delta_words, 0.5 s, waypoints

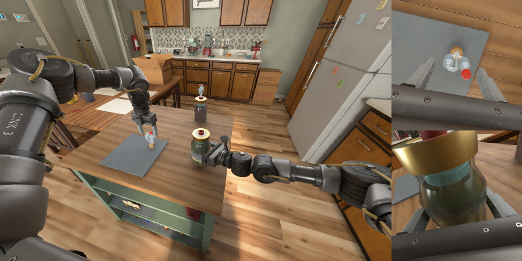R 21 449 452, -72 25 64, 67 0 75, 91. L -249 424 542, 0 100 0, 95 0 -32, 76. Base. Camera 530, 0 60 80, 100 0 0

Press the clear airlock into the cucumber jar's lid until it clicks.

R right 0 tipaway 0 close 10 L left 1 down 56 away 1 ccw 1 B500500500
